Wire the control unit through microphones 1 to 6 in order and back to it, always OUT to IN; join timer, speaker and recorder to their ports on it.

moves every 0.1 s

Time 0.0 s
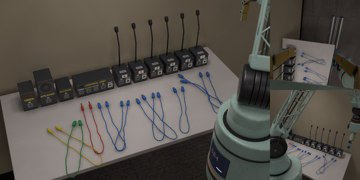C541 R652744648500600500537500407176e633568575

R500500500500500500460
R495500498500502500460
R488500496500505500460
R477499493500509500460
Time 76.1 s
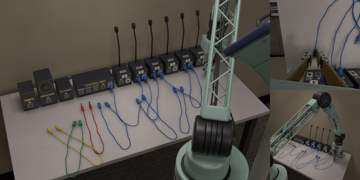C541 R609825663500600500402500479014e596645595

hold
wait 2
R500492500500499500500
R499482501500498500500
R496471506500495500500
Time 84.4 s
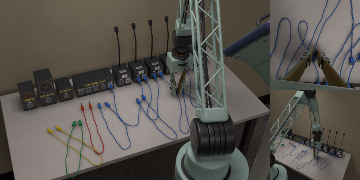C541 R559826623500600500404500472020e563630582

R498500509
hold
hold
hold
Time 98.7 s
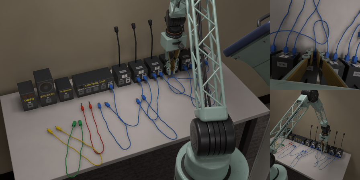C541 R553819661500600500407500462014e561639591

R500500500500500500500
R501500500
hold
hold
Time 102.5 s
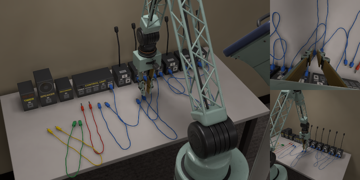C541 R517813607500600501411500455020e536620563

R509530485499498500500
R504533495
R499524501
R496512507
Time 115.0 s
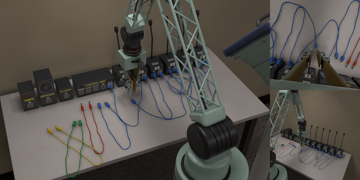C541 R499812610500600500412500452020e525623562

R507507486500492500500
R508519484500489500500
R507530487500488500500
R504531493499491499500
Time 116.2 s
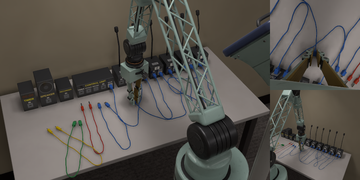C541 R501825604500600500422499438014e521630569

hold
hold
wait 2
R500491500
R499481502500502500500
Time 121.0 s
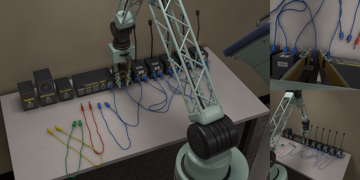C541 R485819633501600500407500463030e517637575

hold
hold
R500494498
R500487495500500500490
R496480488500497500500
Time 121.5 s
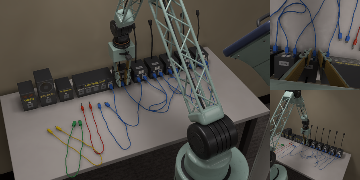C541 R485815632500600500407500462029e518635573

R489480480500494500500
R479486470500491500500
R473495464499490500500
R469502462499489500500
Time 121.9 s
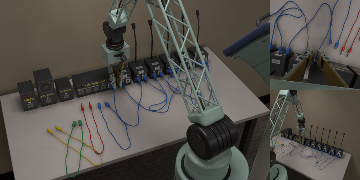C541 R476811619500600500413501451020e515629564

R469502462499489500500
R471502464499490500500
R475502470499492501500
R482501477499494501500
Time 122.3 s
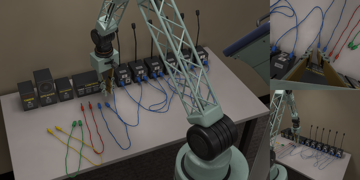C541 R465811605501600501420501439020e506628556

R488501484499496501500
R494500492
hold
hold
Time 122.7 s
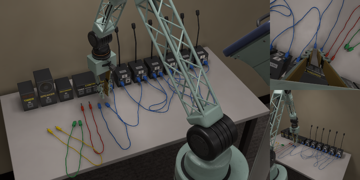C541 R463811602501600501422501437020e504627554

hold
hold
hold
hold
R505503494
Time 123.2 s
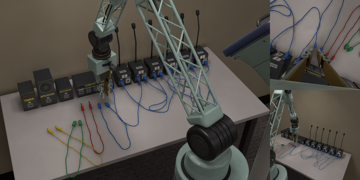C541 R463811602500600500422500438020e504627554

R510507489
R512519487
R509530490
R505532494
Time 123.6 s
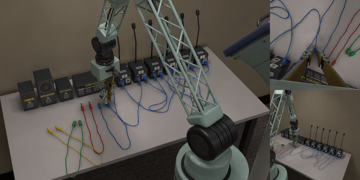C541 R467819598500600500422500438020e503630556

R502523498
R501512499
hold
hold
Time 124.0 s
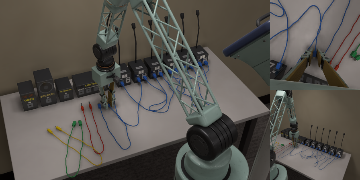C541 R467825597500600500422500438020e500634559

R500499500500500500479
hold
hold
hold
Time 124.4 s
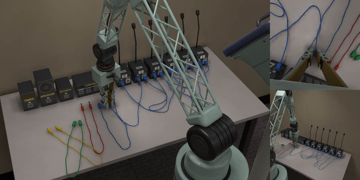C541 R467825597500600500422500438015e500634559

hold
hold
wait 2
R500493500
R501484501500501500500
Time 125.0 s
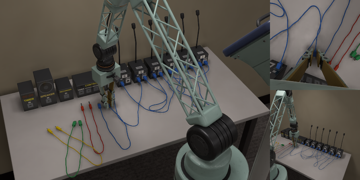C541 R467824597500600500422500438014e500633559

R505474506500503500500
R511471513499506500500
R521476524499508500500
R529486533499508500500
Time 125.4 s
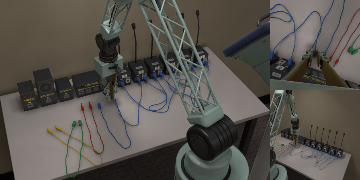C541 R472813602500600500418500443016e509627556

R534496540500508499500
R536499540500508499500
R536500540501509499500
R535501539502509499500
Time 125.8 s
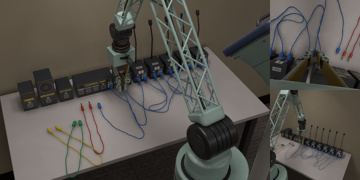C541 R486812618499600498411498454014e519628566

R530506537502508499500
R523512532502506498500
R512516522
R503516512
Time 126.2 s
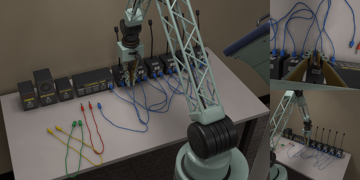C541 R496816631499600498408499462014e525633574

R500511505502501499500
hold
hold
hold
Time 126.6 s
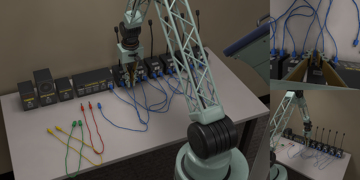C541 R496819633500600500407500462014e524634576

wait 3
R499500501
R498500502
R498500504
R498500505
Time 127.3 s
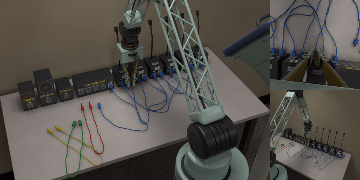C541 R496819633500600500407500462014e523635576

R498500505
R498500505
R498500505
R498500505
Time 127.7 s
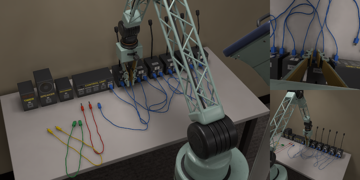C541 R495819635501600499407500462014e523636577

R497500506
R497500508
R496500509502499502500
R496500509503499502500
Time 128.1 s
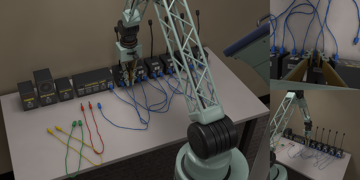C541 R495819635501600498407500462014e523636578

R496500510
hold
hold
hold
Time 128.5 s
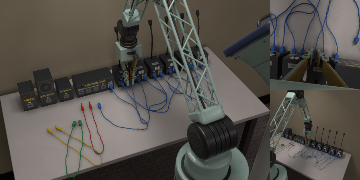C541 R495819636501600498408501462014e523637578

R496501508505500503500
R496501508506500503500
R496501508506500504500
R496501509505500505500
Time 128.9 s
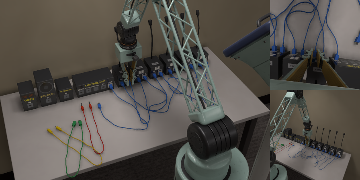C541 R495819636502600502407502462014e522635576

hold
hold
R495500511502500500500
R494500512501500498500
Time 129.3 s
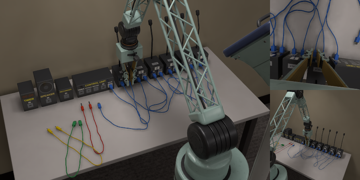C541 R494819636500600502407501462014e523636577

R495500511500500501500
R496501511502500507500
R496501510503500507500
R496501511504501499500
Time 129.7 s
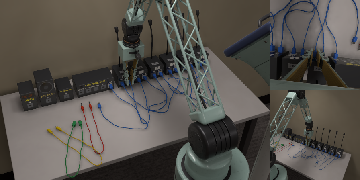C541 R495819637496600497408495462014e525637579

hold
R495501510
hold
hold
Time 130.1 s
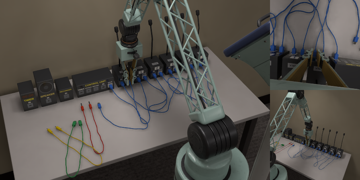C541 R494819636499600498408498462014e524637578

R498501505502500499500
R500500501499500500500
R500500500
hold
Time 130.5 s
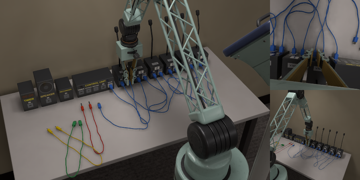C541 R494818637499600497408498462014e524637578

hold
R500500499500500499516
hold
hold
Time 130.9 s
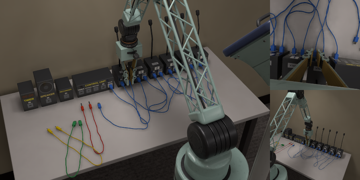C541 R494818636500600498407499462016e523636578

hold
hold
hold
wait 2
R500493498
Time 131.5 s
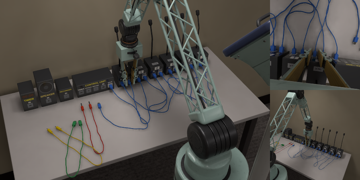C541 R494818636500600498408499462030e524636578

R499486495500500500490
R490480487500501500500
R480482478500502500500
R469487471500502499500
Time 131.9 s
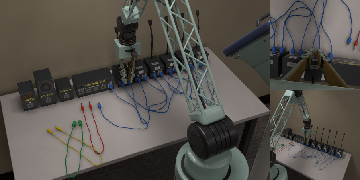C541 R491812631499600498407499463020e523631572

R462495467500502499500
R458501466500503500500
R457501465500503501500
R457501466500503501500
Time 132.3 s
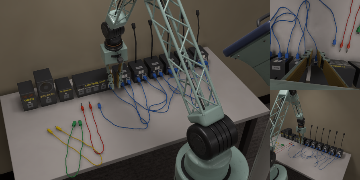C541 R474811617500600500406500467020e512629562

R458502467499503501500
R462502468499503501500
R466502472499502501500
R474501479499501501500
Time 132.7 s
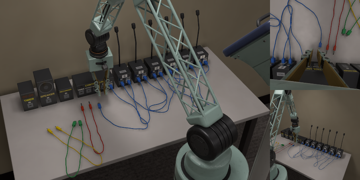C541 R458811604501600500404501471020e502629554

R482501486499501501500
R492500493
hold
R500500500
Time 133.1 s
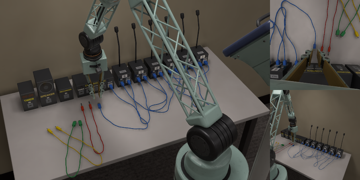C541 R453811600501600500404501472020e499629552

hold
hold
hold
hold
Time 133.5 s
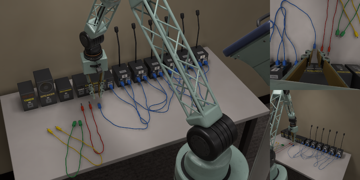C541 R453811600500600500404500472020e499629552

R504503494
R507508487500499500500
R508520485
R506530489500499500500
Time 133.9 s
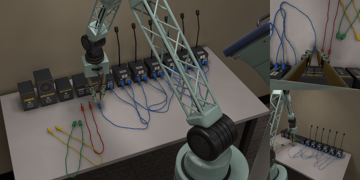C541 R455815596500600500404500471020e498630552

R503531494500499500500
R501522497
R500511499
hold
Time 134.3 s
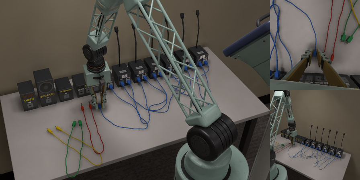C541 R456825595500600500405500470020e494635556

R500500500
R500500500500500500479
hold
hold
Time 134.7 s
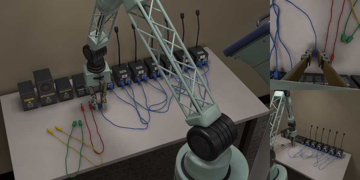C541 R456825595500600500405500470018e494635556

hold
hold
hold
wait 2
R500492501
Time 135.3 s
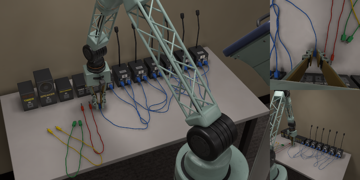C541 R456825595500600500405500470014e494635556

R501483502
R503471506500498500500
R505468514500497500500
R510475530499496500500
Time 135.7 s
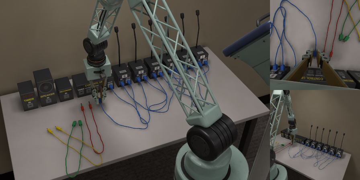C541 R457815597500600500405500468014e499629553

R514490544499496499500
R515505547499496499500
R512511542501497500500
R506515529502498500500
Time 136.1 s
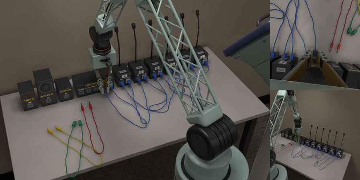C541 R463814615500600498407499463014e505633563

R500516516
R498512505
hold
R500500500
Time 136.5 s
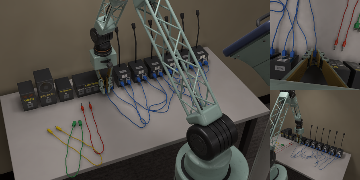C541 R463819619500600499408500462014e503637566

hold
hold
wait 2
R500500501
R499500503
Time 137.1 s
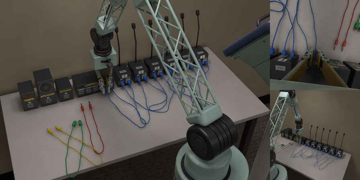C541 R463818619500600500408500462014e503637566

R499500504
R498500504
R498500505
R498500505
